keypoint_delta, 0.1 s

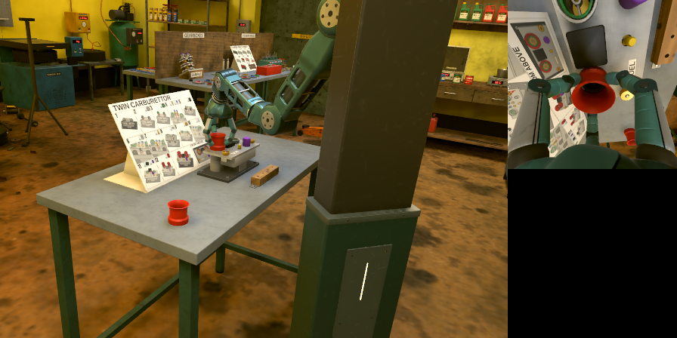R -102 420 1405, 0 100 0, 37 0 -93, 45, tips 0 -29 152, 27 16 152, -27 16 152. Base. Camera 545, 2 35 94, 100 -7 0

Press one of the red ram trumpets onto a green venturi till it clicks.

R500510500505501486495501513t500512496i485492494m515491494 B500500500
